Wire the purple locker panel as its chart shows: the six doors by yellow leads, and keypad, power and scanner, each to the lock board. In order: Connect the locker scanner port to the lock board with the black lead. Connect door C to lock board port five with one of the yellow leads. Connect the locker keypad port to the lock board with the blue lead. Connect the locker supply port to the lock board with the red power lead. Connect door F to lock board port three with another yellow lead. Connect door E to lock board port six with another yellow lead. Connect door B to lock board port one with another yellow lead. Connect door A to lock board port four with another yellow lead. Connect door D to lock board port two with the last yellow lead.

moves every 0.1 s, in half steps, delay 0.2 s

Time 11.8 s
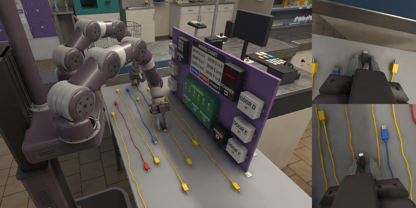C533 R509668451515590460407500464034e478560439 L462667574485591540593500536032e447558519

hold
hold
hold
hold
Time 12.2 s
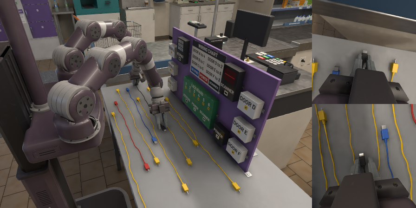C533 R509668451515590460407500464015e478559439 L462667574485591540593500536016e447558519

R499496497 L497494497
R497476503 L500470489500502500500
R495452507500496500500 L508442480500504500500
R499432504500486500500 L519436452497512503500
R504420495500476500500 L532448427493522506500
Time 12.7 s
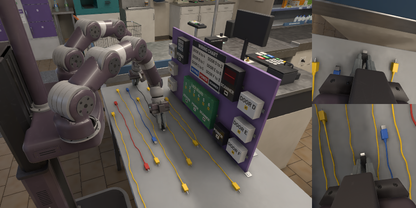C533 R509666451515590460407500464016e478558439 L462665574485591540593500536016e446556518

R512414486500472500500 L543464409491528507500
R517414479500470500500 L549474405490530509500
R519414475500470500500 L550482404490532509500
R519414473498470499500 L550484402491532507500
